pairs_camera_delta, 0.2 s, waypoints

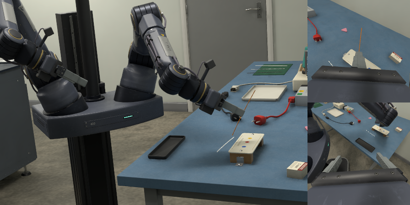R -229 -65 1532, 80 44 41, 40 12 -91, 110. L 254 27 1515, 89 42 20, 15 15 -98, 0. Camera 1373, -9 -97 -23

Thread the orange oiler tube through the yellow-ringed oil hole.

R: position x=+0 y=+0 z=+0 rotation rx=-0.1 ry=+0.0 rz=+0.0 | L: position x=+17 y=-5 z=+6 rotation rx=+2.6 ry=+4.7 rz=-7.7
